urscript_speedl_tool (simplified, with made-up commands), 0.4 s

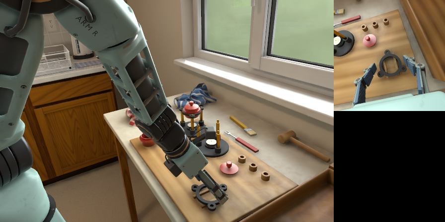R 82 475 511, 44 87 22, 45 -1 -89, 93. Camera 529, -3 42 90, 100 8 0

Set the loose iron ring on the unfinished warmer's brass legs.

speedl(in_tool([-0.018, 0.000, 0.030, 0.00, 0.00, 0.00]), a=5)
rq_move(84)
